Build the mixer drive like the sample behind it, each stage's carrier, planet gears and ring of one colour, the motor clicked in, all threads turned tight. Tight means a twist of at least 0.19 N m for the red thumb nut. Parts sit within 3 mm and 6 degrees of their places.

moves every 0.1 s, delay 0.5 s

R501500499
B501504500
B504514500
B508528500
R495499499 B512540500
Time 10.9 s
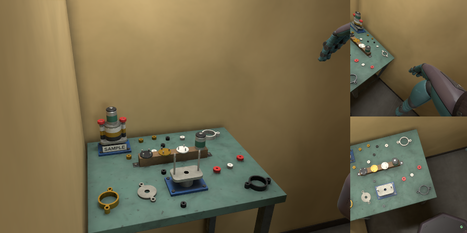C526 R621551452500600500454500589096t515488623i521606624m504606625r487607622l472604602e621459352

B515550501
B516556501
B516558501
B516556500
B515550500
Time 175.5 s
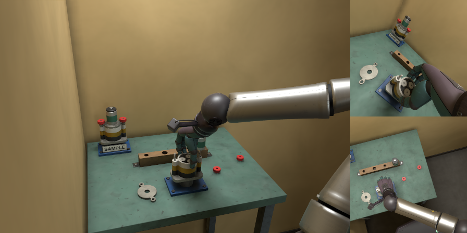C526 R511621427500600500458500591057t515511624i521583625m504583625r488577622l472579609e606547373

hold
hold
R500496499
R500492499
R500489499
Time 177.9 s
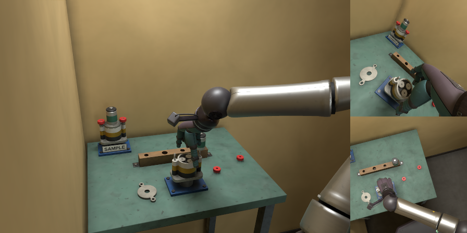C526 R511617427500600500458500591070t515489623i515605624m505544578r490540570l479537571e606547372

R498499498501502500500t500515501i500491501l500500499
R489500496501507500500t500516499i500488501
R480500493500513500500t500516497i500488501
R471500491500518500500t500508495i500489492
R466500489500521500500t500504494i500495496e436472482
R463499489501523501500t500502498i500496496e435477484
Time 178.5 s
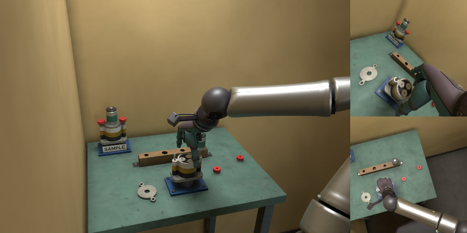C526 R511617427500600500459500591067t515491623i515603625m506543575r490540566l479538560e606546372

R463498488501524501500t500505499i500495499m500500499r500500499
R463503489501524501500t502500499i500499497
R464511488500523500500t501499499
R464518488500523500500t499498499
R467527489500521500500
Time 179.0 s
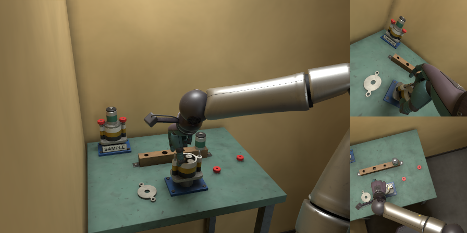C526 R500618423500600500482500598042t515508618i515587621m506543575r490540566l478539559e585537366

R475543492501515500500r500500501e458523540
R486553495e467524536
R495548497500504500500
R499533498500501500500
R500517498
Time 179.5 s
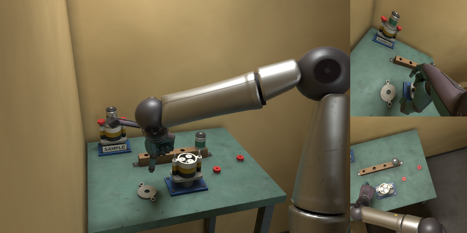C526 R485623418499600500516500599040t515509617i515586618m506543574r490540566l478539559e565539377

R501507499
hold
hold
hold
hold
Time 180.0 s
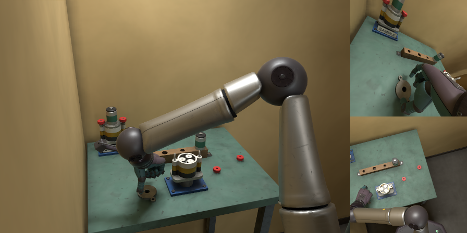C526 R481640417500600500524500597041t515509617i515586618m506543574r490540566l478539559e555546387

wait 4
R502499500
hold
hold
hold
R502505500
R502510499
R502514499
R502514499
R502510499
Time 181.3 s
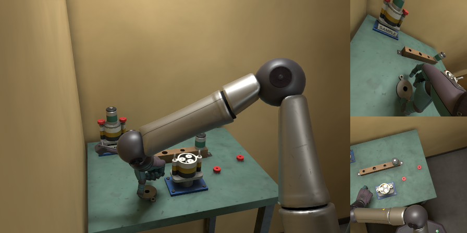C526 R481641417500600500524500597041t515509617i515586618m506543574r490540566l478539559e555547387

hold
hold
R501501500t501499500
hold
hold
